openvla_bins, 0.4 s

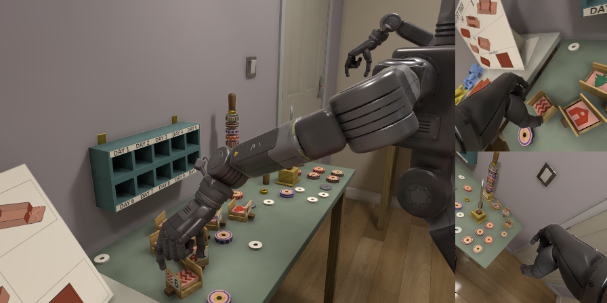R 533 -322 1375, 1 96 29, -94 -9 33, 35, tips 15 13 124, 15 81 126, 6 43 74, -10 40 66, -22 39 59. L -99 228 708, -2 94 34, 87 -15 48, 45, tips 15 -6 125, 15 -88 125, 6 -44 74, -10 -40 65, -22 -39 59. Base. Camera 499, -1 -96 -29

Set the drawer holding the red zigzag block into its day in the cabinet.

128 128 128 128 128 128 93 128 128 128 128 128 128 128 128 128 128 128 128 128 128 128 124 127 124 141 179 147 118 128 128 128 128 128 128 128 128 128 128 128 128 128 128 128 128 128 128
